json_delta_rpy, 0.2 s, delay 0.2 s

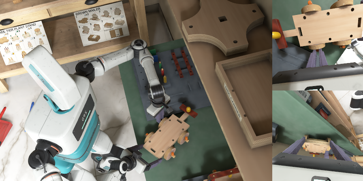R 420 22 61, 31 65 -69, -91 42 0, 110. L 416 223 59, -1 -1 -100, -43 -90 1, 12. Base. Camera 735 -601 1587, -27 52 -81, 95 30 -12

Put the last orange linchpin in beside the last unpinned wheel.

{"right": {"grip": 0.78}, "left": {"position": {"x": 0.0, "y": 0.0, "z": 2.0}, "grip": 0.19}}
